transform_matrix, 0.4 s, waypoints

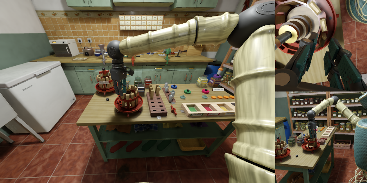R 623 13 183, 0 0 -100, -81 59 0, 24. Base. Head -9 33. Camera 138 -14 488, 83 -13 -54, -16 -99 0
matrix: -0.587 -0.810 -0.002 0.623 -0.810 0.587 -0.001 0.013 0.002 0.001 -1.000 0.183; gripper: 0.024
base: 0.000 0.000 0.000
head: -0.157 0.576

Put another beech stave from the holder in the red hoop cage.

matrix: -0.438 -0.899 -0.004 0.611 -0.899 0.438 0.001 -0.066 0.000 0.004 -1.000 0.213; gripper: 0.027
